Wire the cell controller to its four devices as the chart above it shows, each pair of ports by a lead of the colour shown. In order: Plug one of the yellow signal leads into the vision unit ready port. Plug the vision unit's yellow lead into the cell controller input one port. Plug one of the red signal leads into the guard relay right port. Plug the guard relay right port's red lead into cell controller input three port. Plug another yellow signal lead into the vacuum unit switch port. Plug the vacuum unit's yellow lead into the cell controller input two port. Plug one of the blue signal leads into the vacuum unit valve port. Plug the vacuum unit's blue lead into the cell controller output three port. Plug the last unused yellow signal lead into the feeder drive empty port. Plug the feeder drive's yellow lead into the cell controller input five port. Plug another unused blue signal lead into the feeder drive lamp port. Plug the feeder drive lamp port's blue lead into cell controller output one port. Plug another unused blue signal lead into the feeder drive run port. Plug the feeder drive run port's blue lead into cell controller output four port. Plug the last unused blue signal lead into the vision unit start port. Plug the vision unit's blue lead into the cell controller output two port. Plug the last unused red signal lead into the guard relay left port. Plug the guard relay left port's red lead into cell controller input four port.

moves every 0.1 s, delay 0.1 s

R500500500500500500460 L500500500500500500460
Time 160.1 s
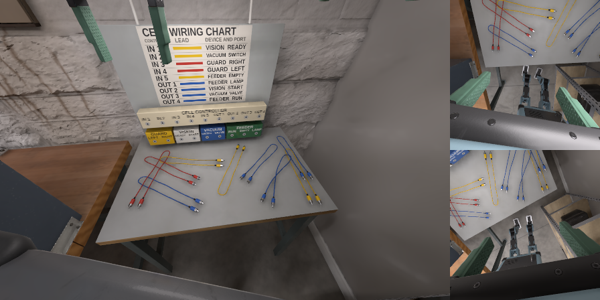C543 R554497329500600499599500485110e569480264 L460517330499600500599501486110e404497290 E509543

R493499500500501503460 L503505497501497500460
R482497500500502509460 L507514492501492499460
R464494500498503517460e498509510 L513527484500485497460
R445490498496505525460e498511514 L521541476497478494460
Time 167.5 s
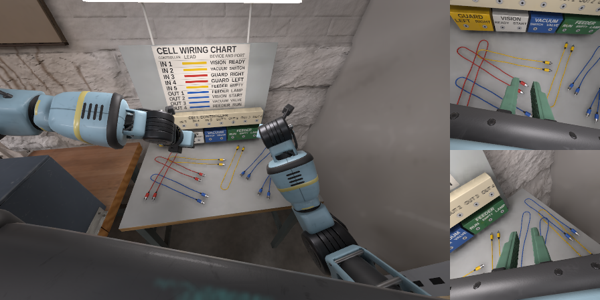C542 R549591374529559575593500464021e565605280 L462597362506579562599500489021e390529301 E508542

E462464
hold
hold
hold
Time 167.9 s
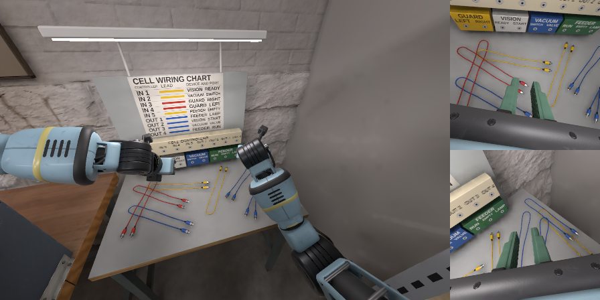C535 R530594377519559579597500476021e558608286 L445599355498578562600500502021e382531285 E500535

hold
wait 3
B502500501
B511502503
B525505506
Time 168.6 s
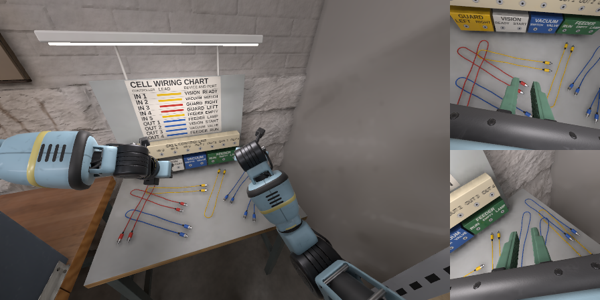C534 R529593378519558579597500477021e557608288 L444599355498578562600500503021e381531286 E500534

L499502503 B539508509
B549510512
B556512514
B559513515
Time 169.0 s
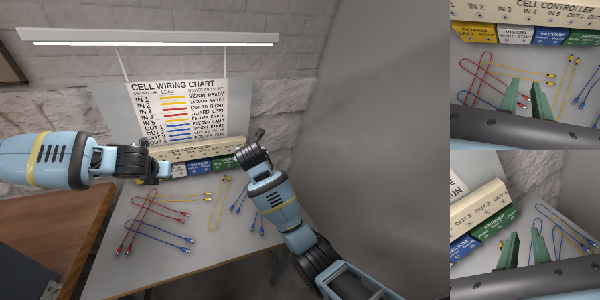C534 R529594377519559579597500477021e557608286 L444599354498578562600500503021e381531284 E500534

B557512515
B551511514
B542509511
B531506508
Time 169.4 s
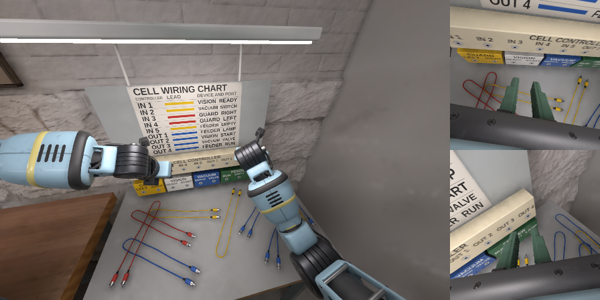C535 R529594377519559578597500477021e558608285 L444600354498579562600500503021e382531283 E500534

B517503504
B508499501
B511492501
B521484501
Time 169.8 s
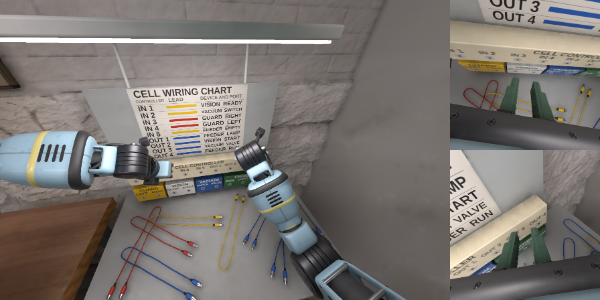C534 R529593378519558579597500477021e558608288 L445599354498578562600500503021e382531286 E500534

B527482501
B522486501
hold
hold
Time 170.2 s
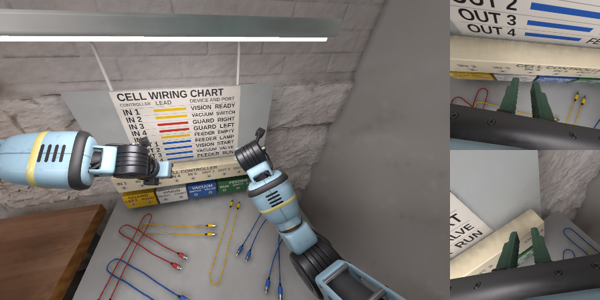C535 R529595377519559578597500477021e556608284 L444600353498579561600501503021e380531282 E500534

hold
hold
hold
hold
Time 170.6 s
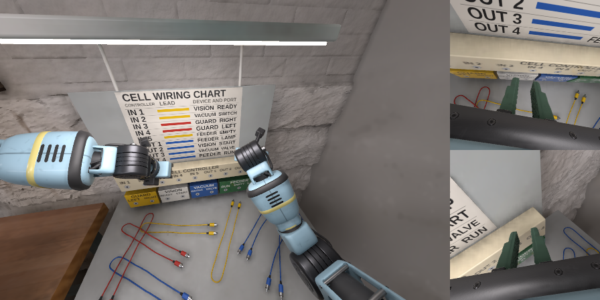C534 R529594377519559579597500477021e557608286 L444600354498579562600500503021e381531284 E500534

hold
hold
hold
hold
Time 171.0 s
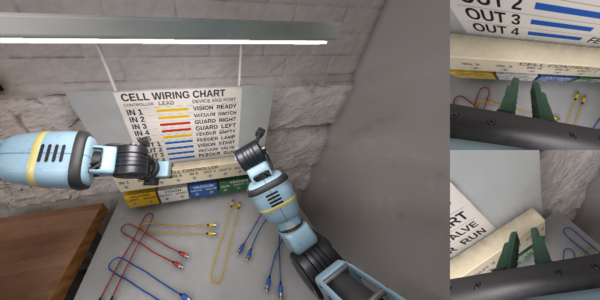C534 R529593377519559579597500477021e557608287 L444599354498578562600500503021e382531285 E500534

R511502494 L509510498
R523502485499499500500 L518520494500502500500
R537505476495495501500 L530530491499511500500
R545507470491490502500 L536534490498520500500e512514513
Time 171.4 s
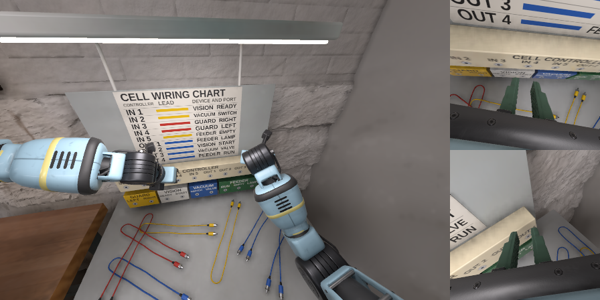C534 R538595371516561577598500480021e564612283 L452607352502579562600500496021e385535289 E500534

R547509467488486502500 L534533490498526500500e508511509
R544508468487485502500 L528526491498530501500e504506505
R536506474490489501500 L523521492497531501500e502504502
R526504482495495500500 L520518492497531501500e501506501
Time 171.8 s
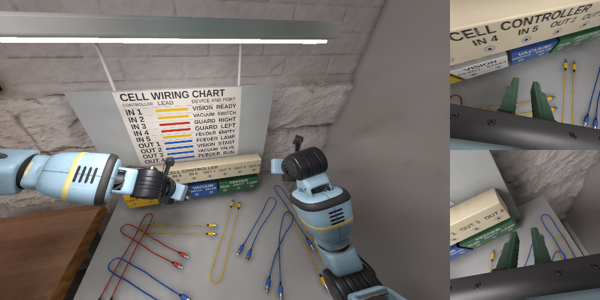C534 R556598358501573568600500499021e579616276 L464619348525581552589501455021e388539292 E500534

R514502491 L518516492498530501500e502507502
L517517492498530501500e506505506
L516514493498528501500e512497509
L514513494499525501500
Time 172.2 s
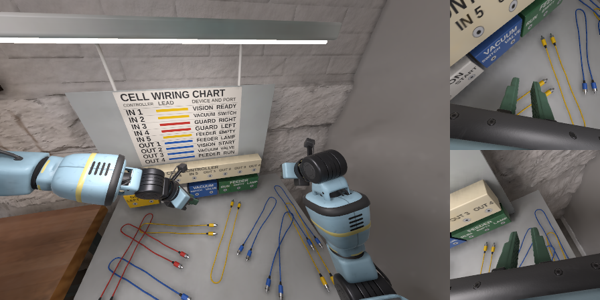C534 R560599356500574567600500500021e582616274 L472626345543584534562500422021e391540294 E500534

L514512494499524502500
L515514493499524502500e507519506
L515516492499524502500e501537503
L515525491499526502500
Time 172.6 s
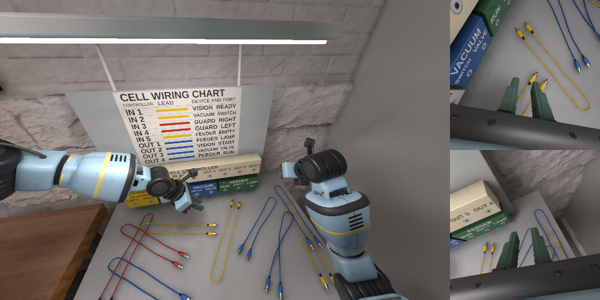C534 R560599356500574567600500500021e582616274 L478633342549585516531500405021e394547297 E500534

L519534490500528502500
L516536492501522501500
L508532496501512501500
L501520499500505500500
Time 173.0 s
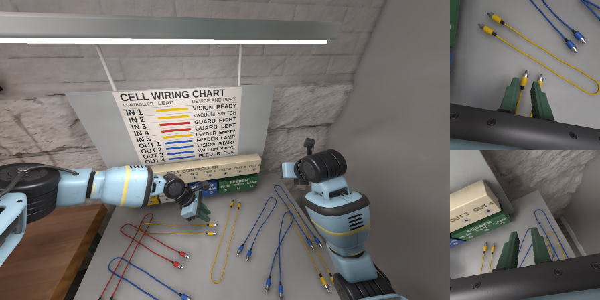C534 R560599356500574567600500500021e582616274 L484647339550587501501500400021e401562300 E500534

hold
L500501500
hold
hold
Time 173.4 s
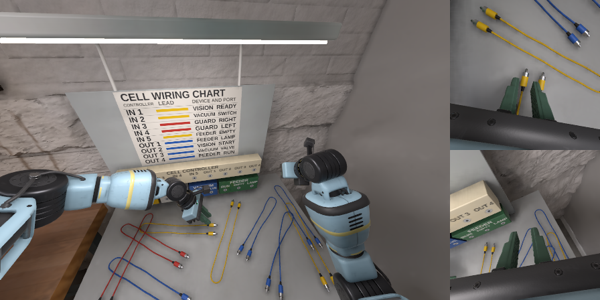C534 R560599356500574567600500500021e582616274 L484649339550586499499500400021e402564300 E500534

hold
L504511500501500501500
L509523500e514511504
L508524499e513513503
